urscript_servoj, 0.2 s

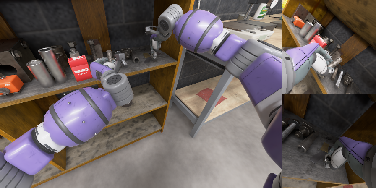R joints 117 64 -63 79 -126 70 -139, 667 -466 821, 9 -4 -100, 89 -44 10, 16, tips 16 26 124, 16 68 126, 6 45 63, -10 44 56. L joints 105 -5 -78 84 -15 -79 161, 660 -206 856, 70 -68 -20, -70 -71 -1, 13, tips 16 -26 124, 25 -54 125, 9 -54 125, -11 -44 55. Torso joints 198. Head -36 42. Camera 215 -50 1083, 60 -44 -67, -59 -81 0
servoj([2.0334, 1.1158, -1.0941, 1.3871, -2.1905, 1.2269, -2.4338]) # right
rq_move(213) # right
set_thumb([0.016, 0.026, 0.124]) # right
set_index([0.016, 0.068, 0.126]) # right
set_middle([0.006, 0.045, 0.063]) # right
set_ring([-0.010, 0.044, 0.056]) # right
servoj([1.8364, -0.0867, -1.3684, 1.4670, -0.2696, -1.3819, 2.8030]) # left
rq_move(220) # left
set_thumb([0.016, -0.026, 0.124]) # left
set_index([0.025, -0.054, 0.125]) # left
set_middle([0.009, -0.054, 0.125]) # left
set_ring([-0.011, -0.044, 0.055]) # left
set_torso([0.198])
set_head([-0.6317, 0.7347])

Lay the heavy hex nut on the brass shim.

servoj([2.1015, 0.9296, -1.1031, 1.0481, -2.1816, 1.1886, -2.5967]) # right
rq_move(253) # right
set_thumb([0.017, 0.042, 0.120]) # right
set_index([0.018, 0.052, 0.121]) # right
servoj([1.8842, -0.1018, -1.4012, 1.3733, -0.2287, -1.3200, 2.8497]) # left
rq_move(254) # left
set_thumb([0.021, -0.056, 0.113]) # left
set_index([0.023, -0.046, 0.122]) # left
set_middle([0.005, -0.038, 0.116]) # left
